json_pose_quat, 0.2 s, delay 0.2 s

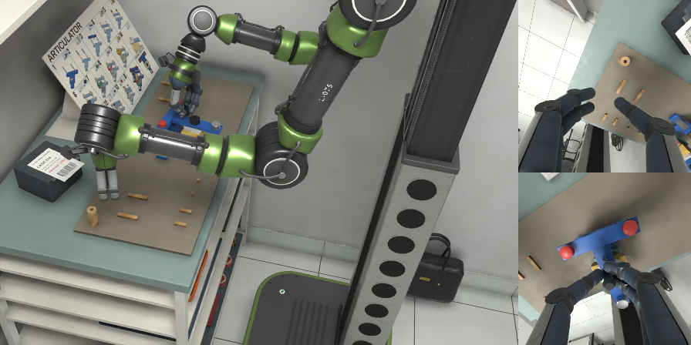R 482 -83 1015, 0 0 -100, -36 -93 0, 2, tips 0 -9 145, 12 7 146, -12 12 147. L 544 257 1032, 0 0 -100, 39 -92 0, 27, tips 0 23 146, 12 -21 147, -12 -21 146. Base. Camera 102 1089 1947, 10 -72 -68, -97 -21 8
{"right": {"position": [0.482, -0.083, 1.015], "rotation": [0.000, 0.983, -0.186, -0.002], "gripper": 0.002, "thumb": [0.000, -0.009, 0.145], "index": [0.012, 0.007, 0.146], "middle": [-0.012, 0.012, 0.147]}, "left": {"position": [0.544, 0.257, 1.032], "rotation": [0.001, 0.980, 0.200, -0.001], "gripper": 0.027, "thumb": [0.000, 0.023, 0.146], "index": [0.012, -0.021, 0.147], "middle": [-0.012, -0.021, 0.146]}, "base": [0.000, 0.000, 0.000]}

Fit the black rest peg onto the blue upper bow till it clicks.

{"right": {"position": [0.483, -0.081, 1.012], "rotation": [-0.002, 0.983, -0.186, -0.001], "gripper": 0.000, "thumb": [0.000, -0.003, 0.142], "index": [0.012, 0.004, 0.145], "middle": [-0.012, 0.005, 0.145]}, "left": {"index": [0.012, -0.022, 0.147]}}
